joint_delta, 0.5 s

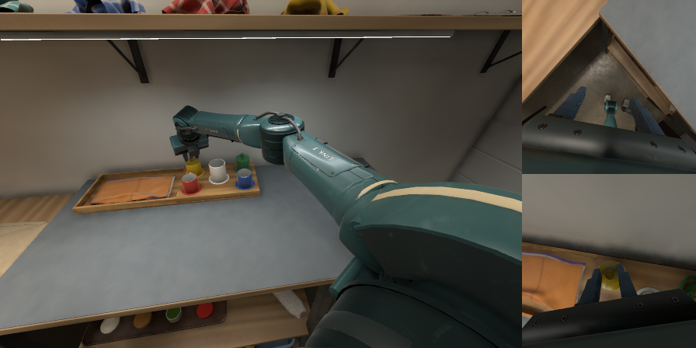R joints 88 24 -95 41 -106 57 34, 743 -296 100, 53 -12 -84, -20 -98 2, 28. L joints 78 59 -71 120 -98 97 59, 417 239 139, 14 0 -99, 0 -100 0, 80. Torso joints 401. Base. Head -42 36. Camera 94 -59 485, 60 -54 -59, -67 -74 0

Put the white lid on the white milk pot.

R556614475693479557604503 L498501499500498497500500 T502 B500500500
